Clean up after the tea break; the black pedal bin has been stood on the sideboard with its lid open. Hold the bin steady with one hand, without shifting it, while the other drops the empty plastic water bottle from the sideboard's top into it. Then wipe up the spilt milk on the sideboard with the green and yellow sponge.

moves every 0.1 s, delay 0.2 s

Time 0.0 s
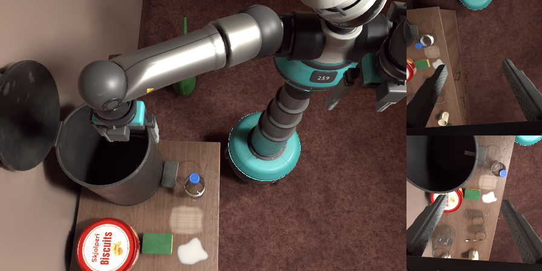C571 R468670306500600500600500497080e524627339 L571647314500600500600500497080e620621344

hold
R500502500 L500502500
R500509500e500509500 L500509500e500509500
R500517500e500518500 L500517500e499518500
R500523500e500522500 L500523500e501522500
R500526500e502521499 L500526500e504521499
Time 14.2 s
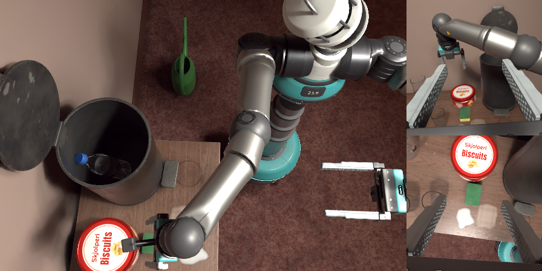C571 R473717255462592499496499600080e528679313 L561670280400503503503500600080e668698316

R501542496500501501500
R500549500499501501500
R497557504500501501500e522516493
R496561507500502501500
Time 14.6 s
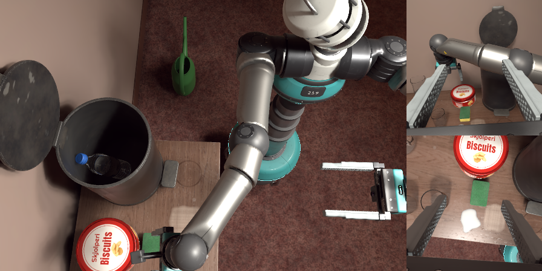C571 R474734251461592499497500600080e528688309 L561670280400503503503500600080e668698316

R496562507500502501500
R497560508500502501500
R496557509
R495549509500501501500
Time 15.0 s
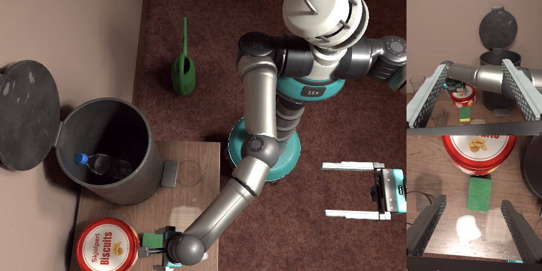C571 R472761253460592501500500600080e536697307 L561670280400503503503500600080e668698316

R495538508500501501500
R497522505
R499508502
hold
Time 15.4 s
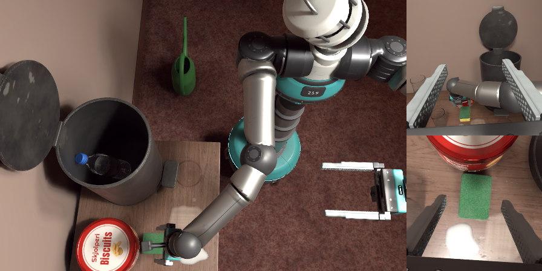C571 R470781257459591501502499600080e536708306 L561670280400503503503500600080e668698316

R501500500
hold
R500511500
R500525500
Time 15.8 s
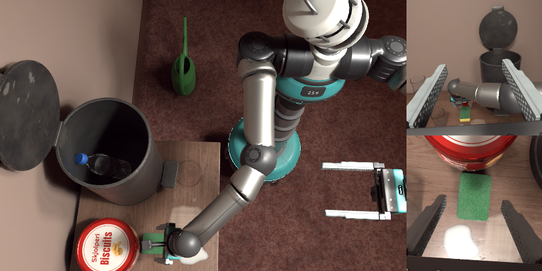C571 R470781257459591501502500600080e536709306 L561670280400503503503500600080e668698316

R498535501
R495536500
R493531501499501500500
R492524501
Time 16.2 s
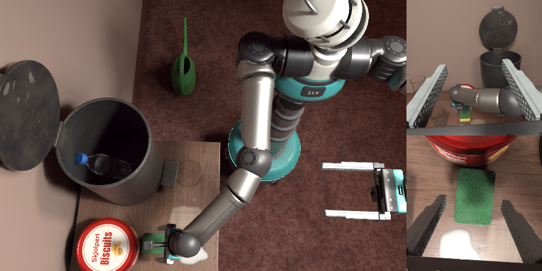C571 R470793257460591502502499600080e534715306 L561670280400503503503500600080e668698316

R494514500
hold
hold
R500500500500500500460
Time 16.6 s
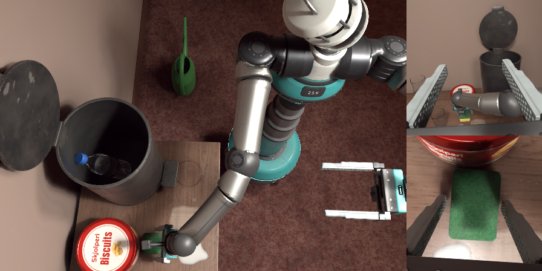C571 R467802257460591501503500600080e528723307 L561670280400503503503500600080e668698316

R500500500500500500460
R500500500500500500460
R500500500500500500465
hold
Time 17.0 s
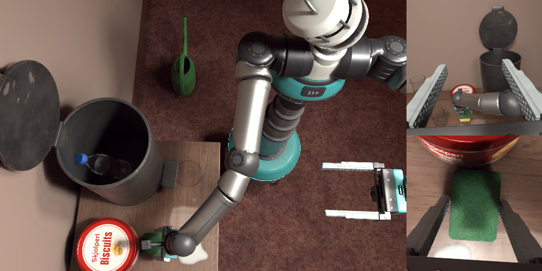C571 R467802257460591501503500600067e528723308 L561670280400503503503500600080e668698316

hold
hold
hold
hold
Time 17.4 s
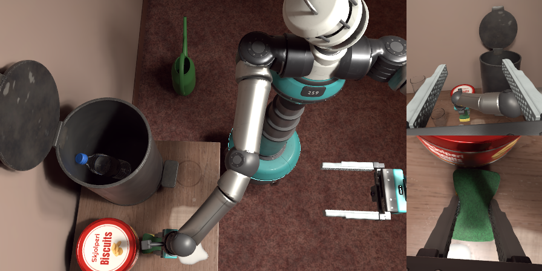C571 R467801257459591501503500600040e528723307 L561670280400503503503500600080e668698316

R500501500500500500496
hold
hold
hold
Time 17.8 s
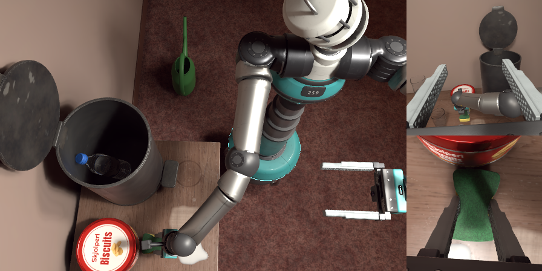C571 R467801257459591501503500600039e528723307 L561670280400503503503500600080e668698316

hold
R506489501500497500500
R513479502500493500500
R525482503500488500500e536470495
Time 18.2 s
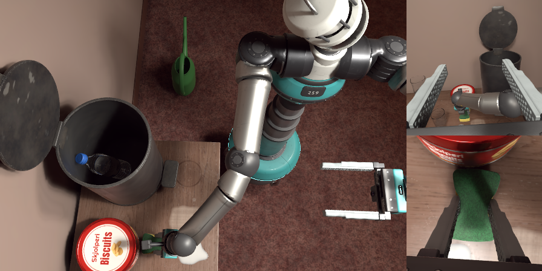C571 R467801257459591501503500600039e528723307 L561670280400503503503500600080e668698316

R534493507501484500500e538470498
R538498508501482500500e539473502 Le500501500
R538501509501482500500
R534507509500484500500
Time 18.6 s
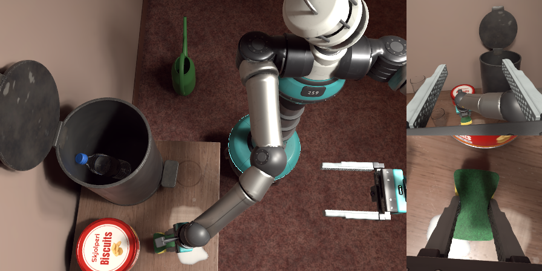C571 R479795260460591493482500598039e543711306 L561670280400503503503500600080e668698316

R528514506500487500500
R519517498501492500500
R510516489
R508511481
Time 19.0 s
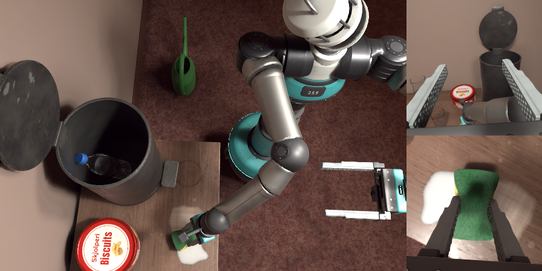C571 R493799263463591484461500592039e555704308 L561670280400503503503500600080e668698316

R510505475499500499500
R512503472
R511503472
R510503472
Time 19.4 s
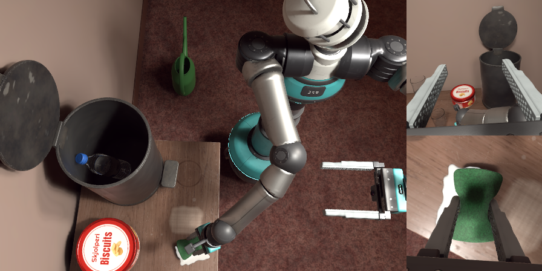C571 R496802254462591484460500592039e555711308 L561670280400503503503500600080e668698316

R506502474
R495502481
R483502490
R480502505
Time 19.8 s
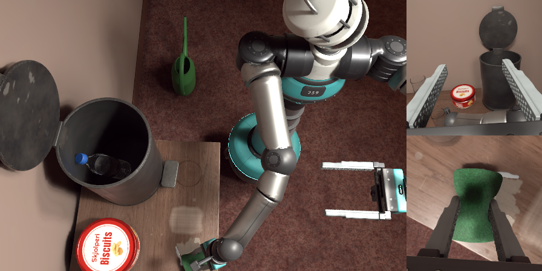C571 R500802244463591484460499592039e551718307 L561670280400503503503500600080e668698316

R483502519
R486502526
R487503529
R488503529
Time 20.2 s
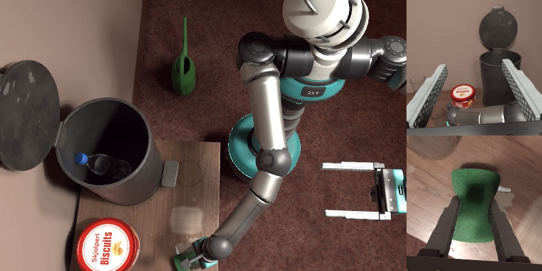C571 R493802247463591483460501591039e548717307 L561670280400503503503500600080e668698316

R489500528
R491490522502501500500
R491480513501503500500e500481500
R484481504500509500500e494493499
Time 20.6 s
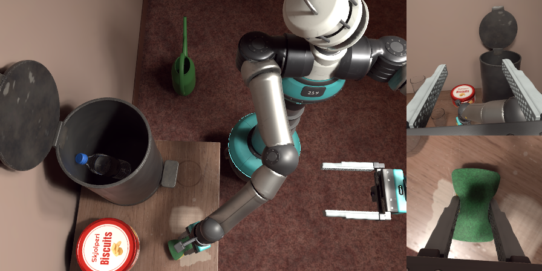C571 R488801257463591483460501592039e550710307 L561670280400503503503500600080e668698316

R474490499500515500500e485509498
R469497497501518500500e476518498
R469499496500519500500
R470502497499518500500
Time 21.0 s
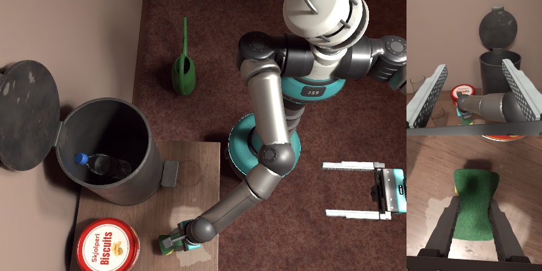C571 R480795259461592490475500597039e547708306 L561670280400503503503500600080e668698316

R473506497499516500500
R483514499500511500500
R493518499
R499512499499501501500
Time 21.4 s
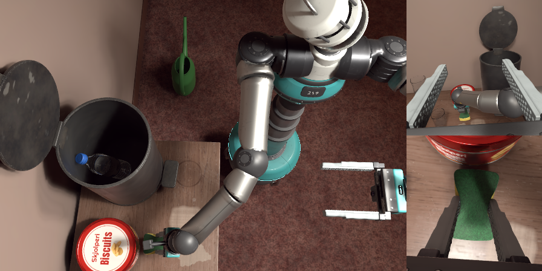C571 R468797257460592501501500600039e533717306 L561670280400503503503500600080e668698316

hold
hold
hold
R500501500500500499540
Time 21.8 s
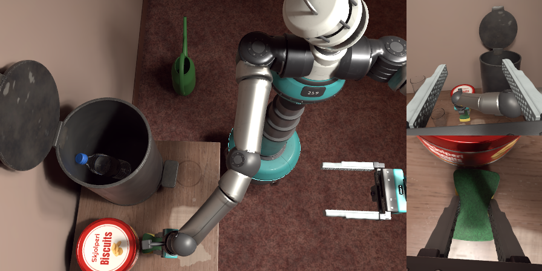C571 R467801257459591501503500600039e529722307 L561670280400503503503500600080e668698316

hold
R500501500500500500500
hold
hold
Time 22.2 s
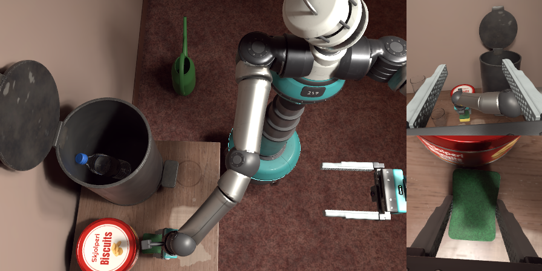C571 R467801257460592501503500600062e528722307 L561670280400503503503500600080e668698316

hold
R503491500
R510475502
R515463509
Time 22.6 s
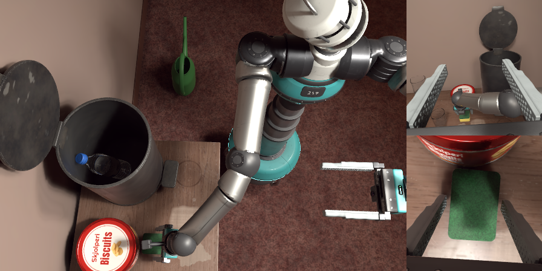C571 R467801258459591501503500600079e529723307 L561670280400503503503500600080e668698316

R514462519
R510465527501500500500
R507467532
R506471532
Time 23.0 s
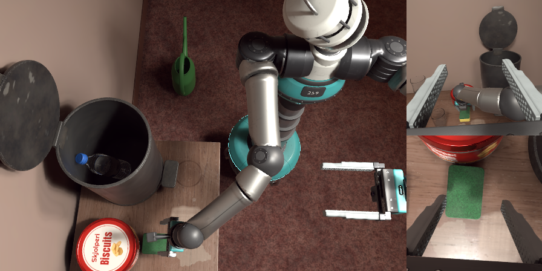C571 R472786263459591500503501600079e541710306 L561670280400503503503500600080e668698316

R505475529
R503483520
R501493509
hold
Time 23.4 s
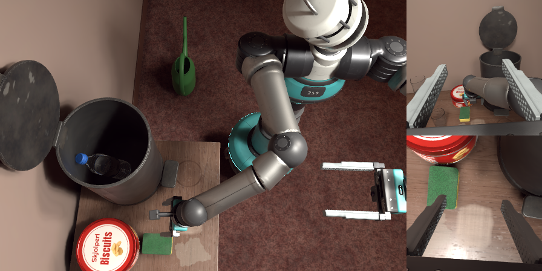C571 R475774276459591500502501600079e551696308 L561670280400503503503500600080e668698316

hold
hold
hold
hold
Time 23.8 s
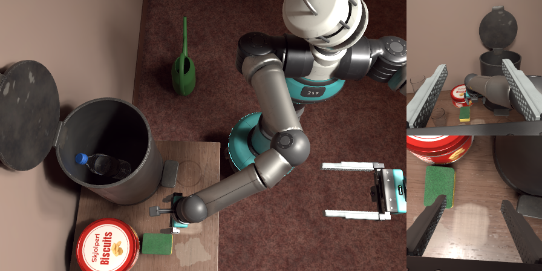C571 R475773277459591501503500600079e552694309 L561670280400503503503500600080e668698316

hold
hold
hold
hold
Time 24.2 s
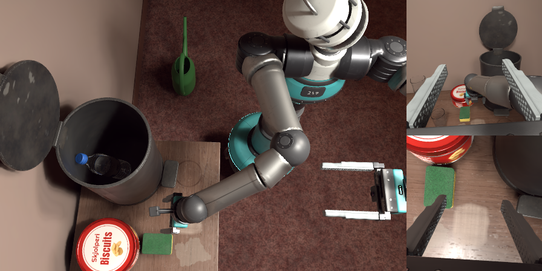C571 R475773277459591501503500600079e552694309 L561670280400503503503500600080e668698316

hold
hold
hold
hold
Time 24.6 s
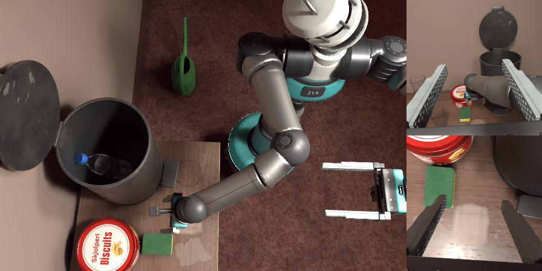C571 R475773277459591501503500600079e552694309 L561670280400503503503500600080e668698316

hold
hold
hold
hold
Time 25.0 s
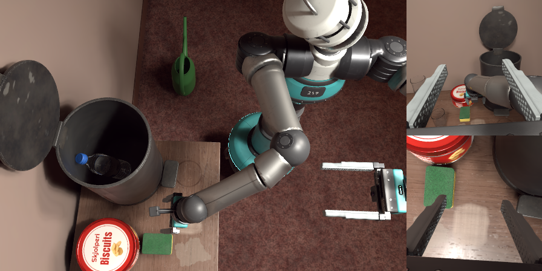C571 R475773277459591501503500600079e552694309 L561670280400503503503500600080e668698316

done
